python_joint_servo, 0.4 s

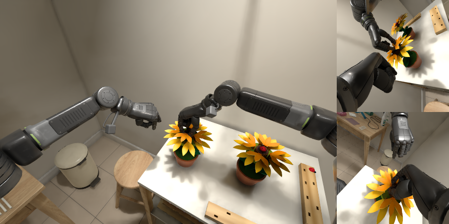R joints 72 61 -74 103 93 -57 -4, 463 -210 1010, -12 11 -99, 70 71 -1, 2, tips 15 34 124, 16 58 125, 6 44 72, -10 41 64, -21 39 58. L joints 78 14 -80 68 111 -53 -66, 528 -92 1013, 20 -26 -95, 23 95 -21, 0, tips 21 -44 80, 18 -47 124, 6 -44 74, -10 -40 66, -22 -39 60. Torso joints 361. Base. Head -16 39. Camera 78 -26 1464, 74 -21 -64, -28 -96 0
right.servo_j([1.259, 1.057, -1.286, 1.804, 1.630, -0.990, -0.076])
right.gripper.move(0.002)
right.move_thumb(0.015, 0.034, 0.124)
right.move_index(0.016, 0.058, 0.125)
right.move_middle(0.006, 0.044, 0.072)
right.move_ring(-0.010, 0.041, 0.064)
right.move_little(-0.021, 0.039, 0.058)
left.servo_j([1.353, 0.246, -1.390, 1.186, 1.938, -0.919, -1.159])
left.gripper.move(0.000)
left.move_thumb(0.021, -0.044, 0.080)
left.move_index(0.018, -0.047, 0.124)
left.move_middle(0.006, -0.044, 0.074)
left.move_ring(-0.010, -0.040, 0.066)
left.move_little(-0.022, -0.039, 0.060)
torso.move(0.361)
base.move(0.000, 0.000, 0.000)
head.move(-0.281, 0.682)

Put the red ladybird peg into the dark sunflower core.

right.servo_j([1.238, 1.059, -1.286, 1.802, 1.626, -0.963, -0.096])
right.gripper.move(0.000)
right.move_thumb(0.015, 0.036, 0.124)
right.move_index(0.016, 0.057, 0.125)
right.move_middle(0.006, 0.044, 0.073)
right.move_ring(-0.010, 0.041, 0.063)
left.move_index(0.018, -0.048, 0.124)
left.move_middle(0.007, -0.044, 0.074)
